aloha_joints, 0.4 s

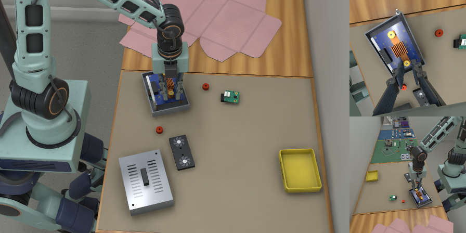R joints -67 9 -47 129 9 45 -82, 348 133 62, 1 0 -100, 99 11 1, 22. Torso joints 238. Base. Camera 417 -712 1176, -4 56 -82, 100 6 -1
[-1.167, 0.149, -0.818, 2.252, 0.153, 0.788, -1.436, 0.16, 0.238, 0.000, 0.000, 0.000]

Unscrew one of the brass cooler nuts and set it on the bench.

[-1.232, 0.147, -0.876, 2.261, 0.157, 0.794, -0.773, 0.00, 0.238, 0.000, 0.000, 0.000]
